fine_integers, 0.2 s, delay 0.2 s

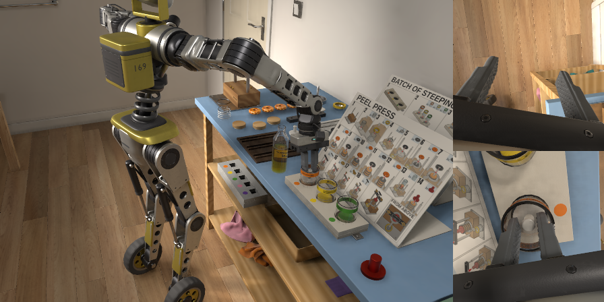R 202 -605 67, -7 -19 -98, -95 32 1, 21. L 384 366 170, 26 32 -91, 78 -62 0, 72. Base. Camera -678 -1198 716, 58 65 -49, 75 -66 0
20226,-60519,6664,17243,-24113,1736,2120,38369,36647,16987,-26155,-12658,-5621,7213,0,0,0

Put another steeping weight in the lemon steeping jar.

20907,-59028,12218,17576,-23906,1811,2125,38359,36656,16993,-26160,-12661,-5619,7213,0,0,0
